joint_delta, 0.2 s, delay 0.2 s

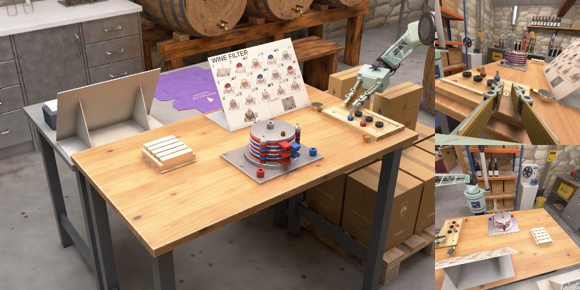R joints 29 70 60 48 112 35, 827 -179 24, -27 93 -23, 96 28 0, 23. Torso joints 40. Camera -432 1356 899, 72 -49 -48, -57 -82 -2

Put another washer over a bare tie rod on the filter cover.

R500502500498495497490
